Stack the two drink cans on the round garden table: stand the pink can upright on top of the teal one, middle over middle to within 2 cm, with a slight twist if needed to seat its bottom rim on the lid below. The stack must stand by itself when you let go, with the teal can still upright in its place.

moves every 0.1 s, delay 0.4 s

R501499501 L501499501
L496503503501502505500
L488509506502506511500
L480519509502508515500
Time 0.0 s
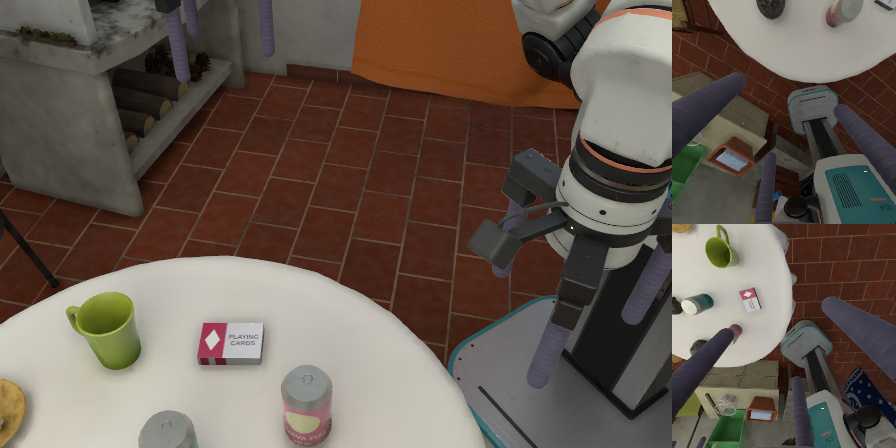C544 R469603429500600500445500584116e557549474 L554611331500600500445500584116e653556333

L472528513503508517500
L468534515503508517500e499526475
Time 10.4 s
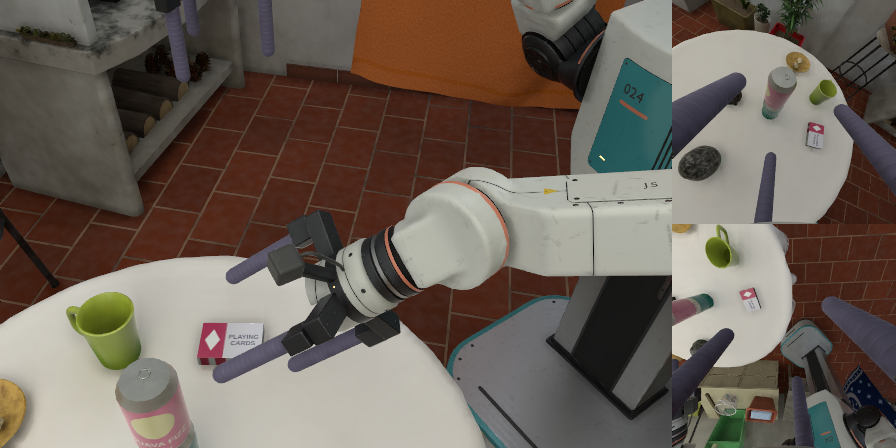C544 R469602429500600500445500584116e557549474 L485633342422563500467459585116e630571328

hold
hold
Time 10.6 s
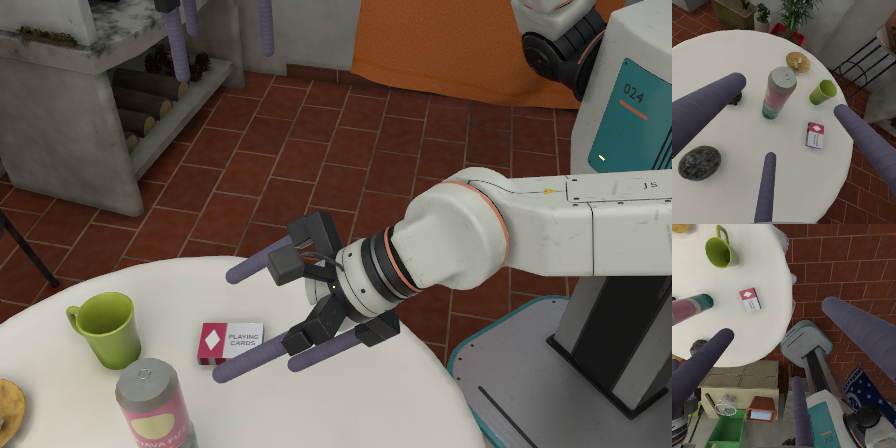C544 R469603429500600500445500584116e557549474 L485633342422563500467459585116e630571328

hold
hold
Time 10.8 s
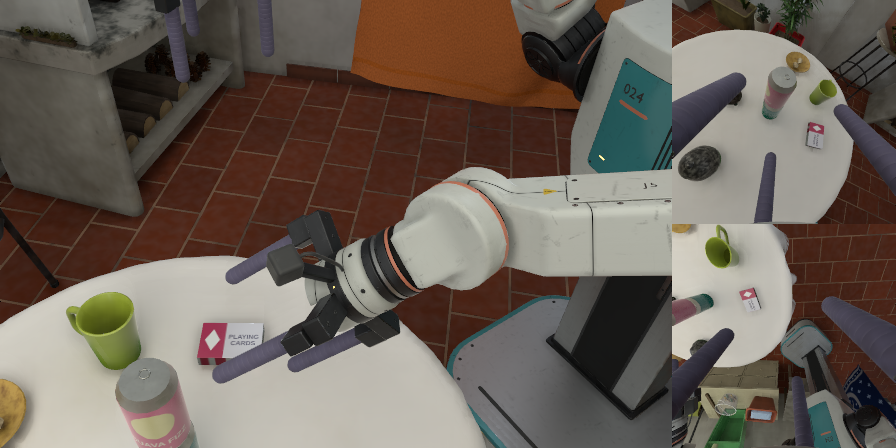C544 R469603429500600500445500584116e557549474 L485633342422563500467459585116e629571328

hold
hold
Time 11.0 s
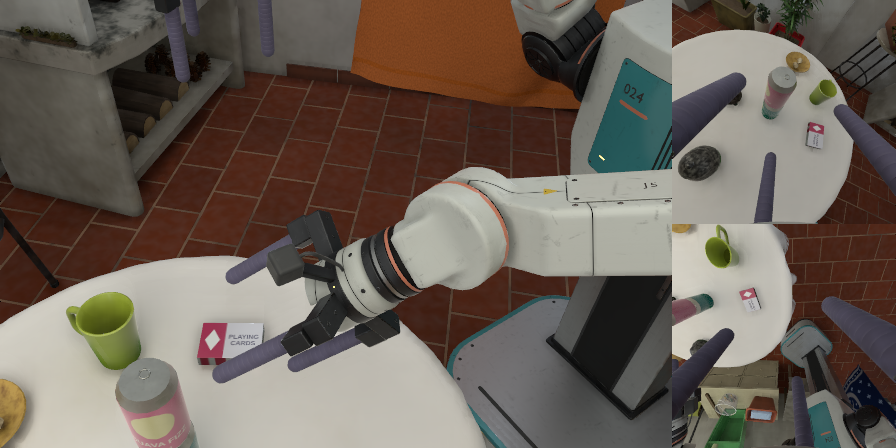C544 R469603429500600500445500584116e557549474 L485633342422563500467459585116e629571328

done
